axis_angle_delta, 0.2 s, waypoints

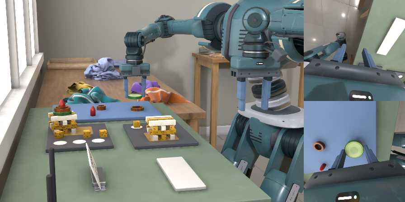R 328 -350 73, 0 1 -100, -97 25 0, 55. L 309 316 157, 0 0 -100, 97 -25 0, 50. Base. Camera 999 1126 382, -44 -87 -20, -89 45 0

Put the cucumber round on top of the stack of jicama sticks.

right position: 1.1 5.0 0.7; rotation: 0.95 -0.27 0.14 0.1; gripper: 5.3
left position: 0.0 0.0 0.0
base: 0.0 0.0 0.0
